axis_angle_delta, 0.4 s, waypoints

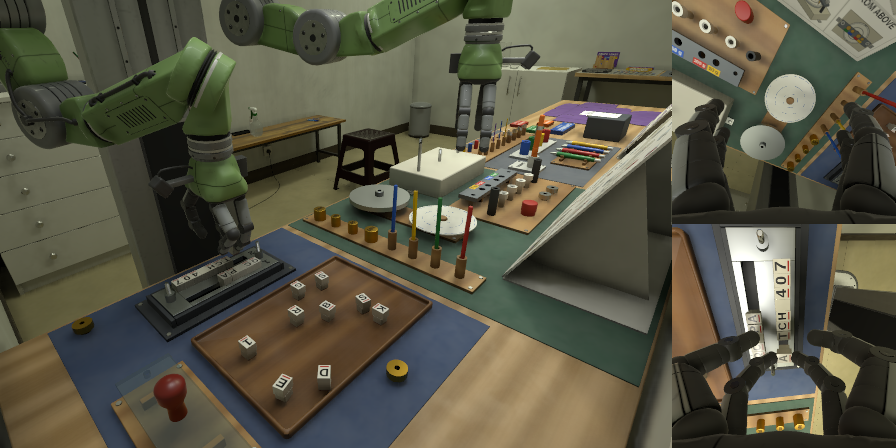R 309 -70 871, -10 -1 -100, -99 -10 10, 46, tips 18 -31 131, 18 31 130, -18 16 149, -18 -16 149. L 465 364 996, 0 0 -100, 57 -82 0, 126, tips 18 74 147, 18 -74 147, -18 -74 147, -18 74 147. Base. Camera 842 -270 1172, -69 57 -45, 65 76 -3

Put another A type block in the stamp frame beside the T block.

right position: 0.0 0.0 -1.3; rotation: -0.70 0.61 -0.37 0.2; gripper: 4.6; thumb: 0.0 0.0 -0.1; index: 0.0 0.0 0.0; middle: 0.0 -0.7 -0.2; ring: 0.0 0.7 -0.2
left position: 0.0 0.0 0.0; rotation: -0.92 -0.39 -0.03 0.1
base: 0.0 0.0 0.0
